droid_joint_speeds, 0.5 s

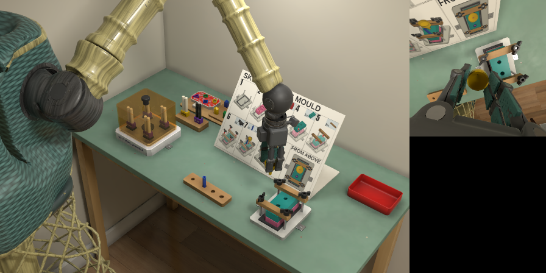R joints 126 8 -53 120 69 -40 123, 448 -634 173, 0 1 -100, -75 -67 -1, 39. Torso joints 756. Base. Camera -764 -1054 1230, 70 38 -60, 47 -88 0

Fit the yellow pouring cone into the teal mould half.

[-0.07, 0.25, -0.02, -0.16, 0.00, 0.05, -0.31, 0.67, 0.003, 0.000, 0.000, 0.000]
